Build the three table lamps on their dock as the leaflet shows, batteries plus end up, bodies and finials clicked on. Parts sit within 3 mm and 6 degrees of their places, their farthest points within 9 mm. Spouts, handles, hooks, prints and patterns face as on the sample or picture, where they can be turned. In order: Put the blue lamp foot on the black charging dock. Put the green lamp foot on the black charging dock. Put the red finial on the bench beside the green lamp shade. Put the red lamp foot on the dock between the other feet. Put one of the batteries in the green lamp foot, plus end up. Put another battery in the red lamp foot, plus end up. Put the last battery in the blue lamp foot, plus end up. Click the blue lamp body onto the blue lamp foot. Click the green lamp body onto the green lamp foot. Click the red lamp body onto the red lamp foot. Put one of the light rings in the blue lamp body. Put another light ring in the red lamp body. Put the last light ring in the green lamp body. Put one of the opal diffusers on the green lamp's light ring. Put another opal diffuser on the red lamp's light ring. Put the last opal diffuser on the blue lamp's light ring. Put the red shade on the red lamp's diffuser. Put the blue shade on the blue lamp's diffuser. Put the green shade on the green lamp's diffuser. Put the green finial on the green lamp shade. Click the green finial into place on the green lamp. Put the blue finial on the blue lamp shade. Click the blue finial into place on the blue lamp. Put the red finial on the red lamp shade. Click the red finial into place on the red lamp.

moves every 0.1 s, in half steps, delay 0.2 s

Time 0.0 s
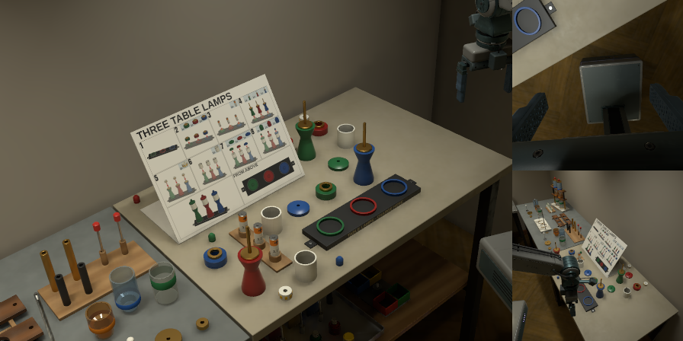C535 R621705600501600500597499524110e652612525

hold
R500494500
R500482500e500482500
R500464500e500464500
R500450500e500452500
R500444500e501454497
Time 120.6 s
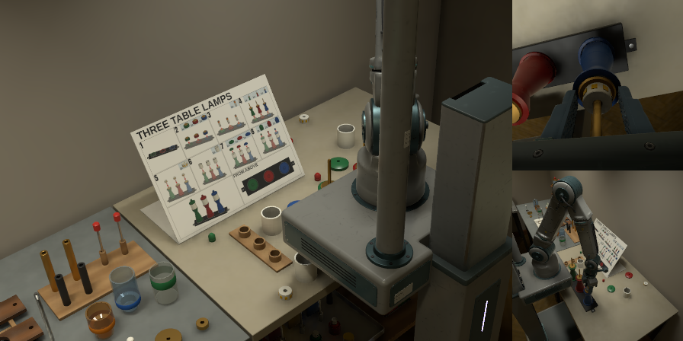C535 R574742609505599491587500549044e561600586

R481478536500500500507
R468498564500498500500
R457514583501498502500
R450524594503496501500
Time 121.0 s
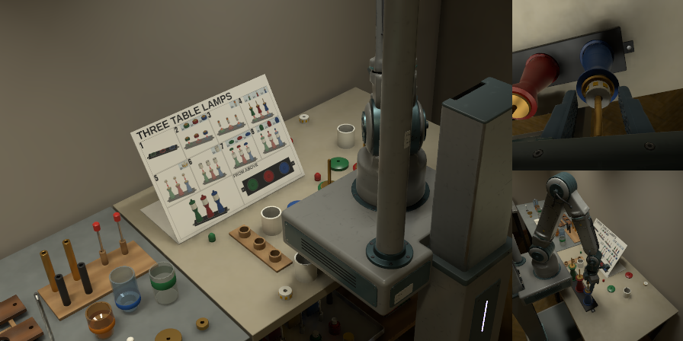C535 R571737614505600491587500549051e559599584

R450526598503496501500
R450526598505496502500
R450528598503496503500
R450528598503496503500
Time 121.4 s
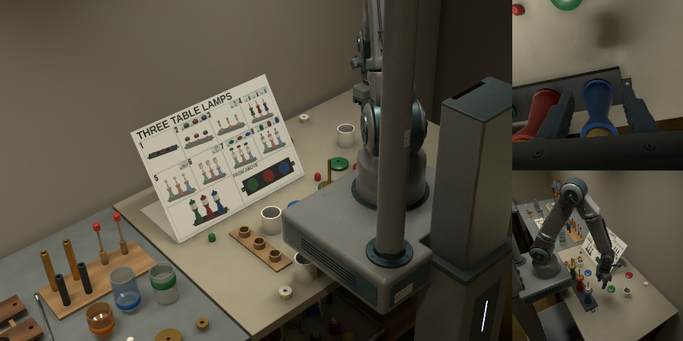C535 R562741634505600493586500552051e554607597

R450526598503496503500
R449526596505496502500
R451526596505496502500
R452528598505496502500
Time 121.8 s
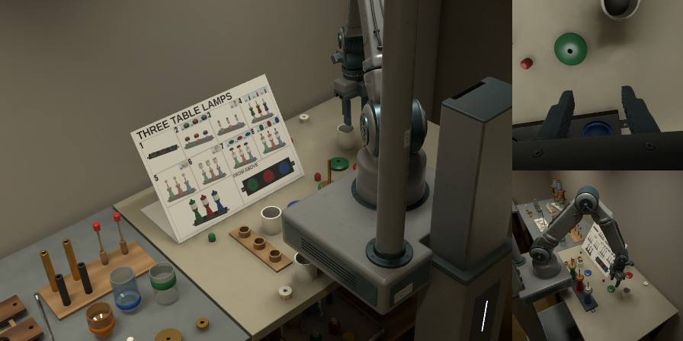C535 R552747654503600495584501554051e550616609

R452526598503494503500
R452526598503494503500
R450526598
R449526596505496502500
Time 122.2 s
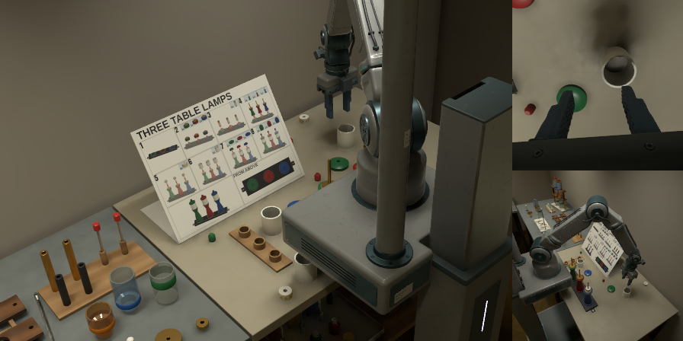C535 R542752674502600497582501557051e546629619

R449528596
R453530595504496501500
R455536594503498501500
R459544582
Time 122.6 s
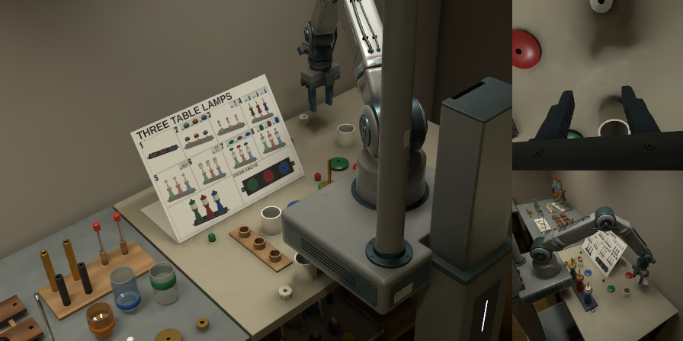C535 R532758693501600499581500559051e541645629

R469550568
R479546543
R491536522
R496522508
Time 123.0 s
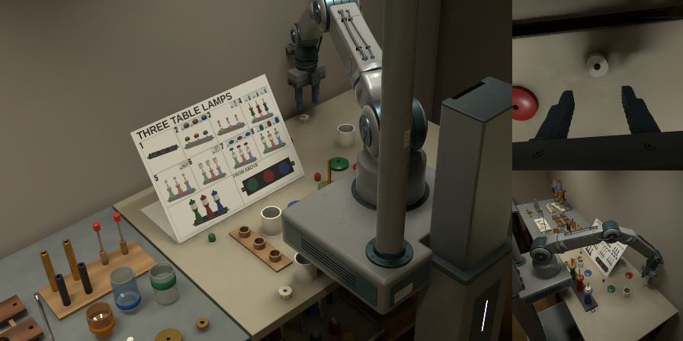C535 R524767709500600499580500560051e538665635

R499512503
hold
hold
hold
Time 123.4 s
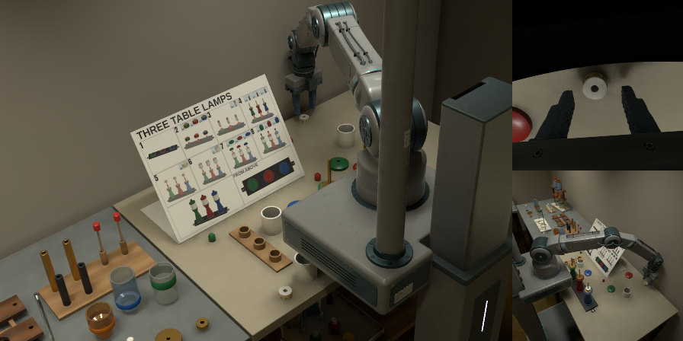C535 R523771711500600500580500560051e537669636

hold
R499516498
R498530494
R498540494
R497534499
